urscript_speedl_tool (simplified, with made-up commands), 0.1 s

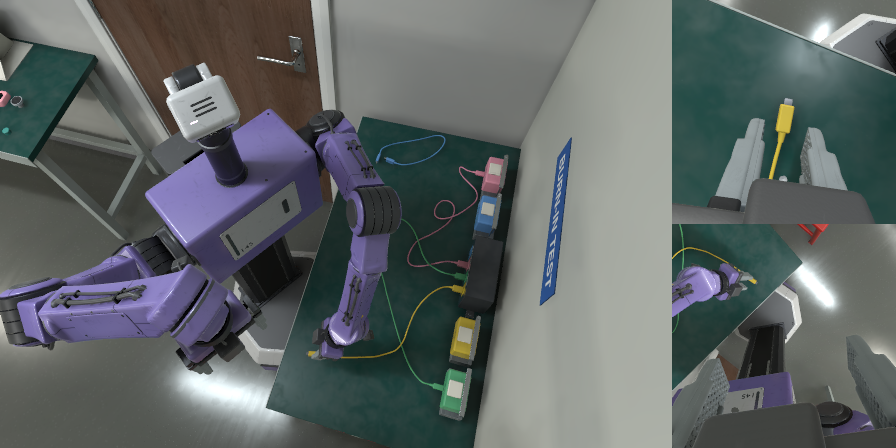R -197 752 159, 0 100 0, -76 0 -65, 94. L -108 1320 258, -42 91 -8, 6 11 99, 31. Base. Camera 1381, -4 90 43, 100 5 0

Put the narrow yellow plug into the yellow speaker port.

right: speedl(in_tool([0.000, 0.000, 0.000, 0.00, 0.00, 0.00]), a=5)
right: rq_move(0)
left: speedl(in_tool([0.000, 0.000, 0.000, 0.00, 0.00, 0.00]), a=5)
left: rq_move(171)
set_base([0.000, 0.000, 0.00])
